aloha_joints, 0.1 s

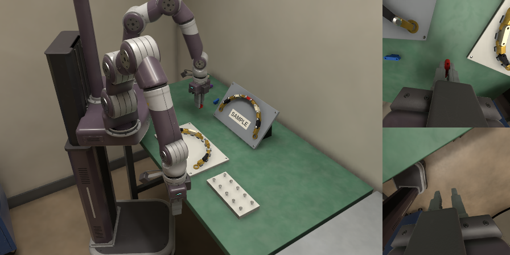R joints 57 21 25 108 0 27 -70, 250 -481 952, 0 0 -100, 22 -97 0, 26. L joints -7 13 37 110 -2 20 -39, 361 155 933, 0 2 -100, -75 -67 -1, 10. Torso joints 745. Base. Camera 267 -1169 1753, 4 81 -59, 100 -4 1
[-0.120, 0.222, 0.643, 1.928, -0.039, 0.354, -0.686, 0.11, 0.994, 0.360, 0.439, 1.877, -0.006, 0.466, -1.215, 0.27, 0.745, 0.000, 0.000, 0.000]

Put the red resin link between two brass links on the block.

[-0.312, 0.266, 0.620, 1.871, -0.015, 0.391, -0.591, 0.00, 0.995, 0.361, 0.438, 1.876, -0.004, 0.467, -1.217, 0.27, 0.745, 0.000, 0.000, 0.000]
